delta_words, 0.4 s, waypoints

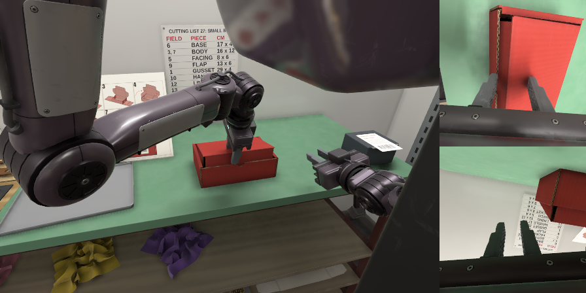R 257 323 541, -21 18 96, -93 25 -25, 22. L 35 335 577, -8 93 35, -22 -36 91, 45. Base. Camera 434, 0 48 88, 100 0 0

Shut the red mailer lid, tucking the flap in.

R right 81 down 2 away 3 tipaway 5 ccw 2 tipright 17 L down 13 near 2 tipnear 18 tipright 4 close 1 B500500500
